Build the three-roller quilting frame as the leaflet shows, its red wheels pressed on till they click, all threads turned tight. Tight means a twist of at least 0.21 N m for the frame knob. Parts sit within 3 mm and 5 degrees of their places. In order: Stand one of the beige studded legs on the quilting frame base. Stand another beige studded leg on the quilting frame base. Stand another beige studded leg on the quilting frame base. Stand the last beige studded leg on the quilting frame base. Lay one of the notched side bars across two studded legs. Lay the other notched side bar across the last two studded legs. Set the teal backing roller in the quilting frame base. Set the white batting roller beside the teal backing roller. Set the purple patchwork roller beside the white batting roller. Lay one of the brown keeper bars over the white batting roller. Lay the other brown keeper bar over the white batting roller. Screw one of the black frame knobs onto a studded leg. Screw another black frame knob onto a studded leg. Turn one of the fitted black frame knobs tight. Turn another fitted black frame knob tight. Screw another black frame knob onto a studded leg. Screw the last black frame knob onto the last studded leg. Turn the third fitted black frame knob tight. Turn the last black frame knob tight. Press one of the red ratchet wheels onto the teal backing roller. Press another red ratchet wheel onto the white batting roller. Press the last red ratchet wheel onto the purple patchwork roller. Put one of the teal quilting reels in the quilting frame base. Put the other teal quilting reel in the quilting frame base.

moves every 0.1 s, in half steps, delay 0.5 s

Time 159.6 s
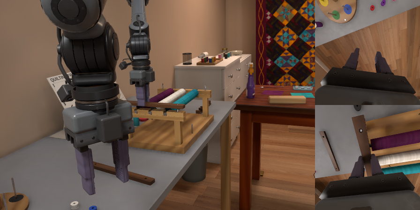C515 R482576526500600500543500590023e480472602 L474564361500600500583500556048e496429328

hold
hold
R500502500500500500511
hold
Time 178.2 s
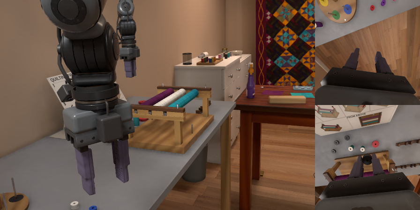C515 R466560599500600500542500591028e473418620 L473564361500600500583500556048e496429328

hold
B501500495
B502499487
B504498478
B506497469
B508496461
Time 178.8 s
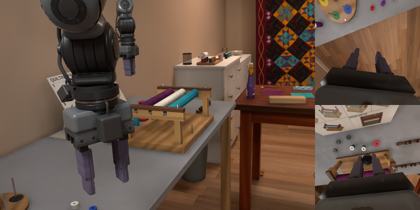C515 R465559598500600500542500591028e473416620 L474564361500600500583500556048e496429328

B509495453
B510494446
B512493439
B513493434
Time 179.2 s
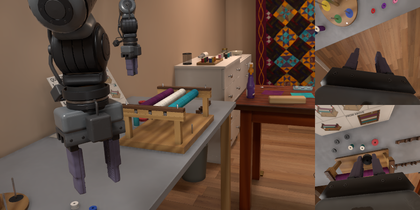C515 R469559599500600500545500589028e477416621 L468564362500600500585500553048e490429329

B513493429
B513492426
B514491423
B515491421
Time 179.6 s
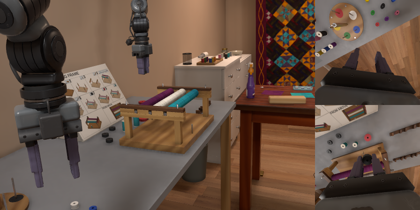C515 R483559604500600500557500582028e494416624 L449564369500600500591500541048e465429333

B515492421
B515492421
B514492423
B514492426
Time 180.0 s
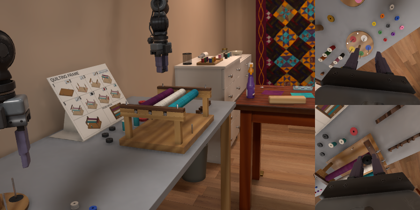C515 R505559607500600500574500567028e520416625 L421564385500600500598500520048e429429347

B513492429
B512493433
B511493439
B510494446
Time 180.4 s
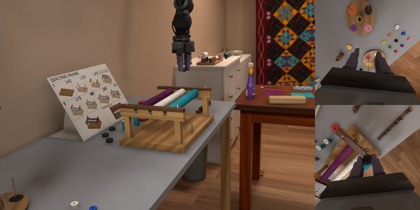C515 R530559605500600500588500547028e550416618 L394564410500600500600500496048e393429371

B509495453
B508496461
B506497469
B504498477
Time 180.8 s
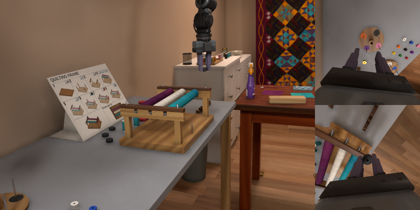C515 R552559597500600500596500527028e574416606 L377565438500600500596500474048e367429399

B503499486
hold
hold
hold
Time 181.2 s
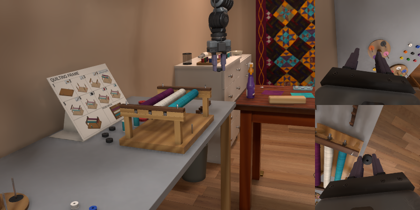C515 R566559590500600500599500512028e589416595 L368564458500600500591500459048e353429422

hold
L503502504500500500497
L513508518500496500500
L527518540500494500500
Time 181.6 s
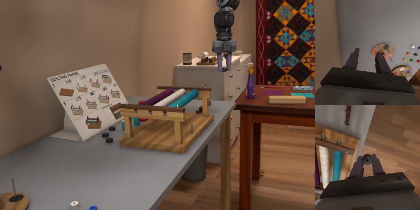C515 R570559587500600500600500507028e593416591 L366564465500600500589500455048e349429429

L543528562500490500500
L552534575500488500500
L558536580500488500500
L557536582500486500500
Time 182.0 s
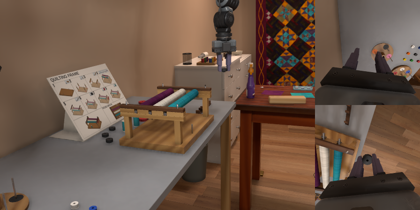C515 R570559587500600500600500507028e593416591 L367565465500600500589500455048e349429429

L558536580500486500500
L558536580500488500500
L558538580500486500500
L558538580500486500500
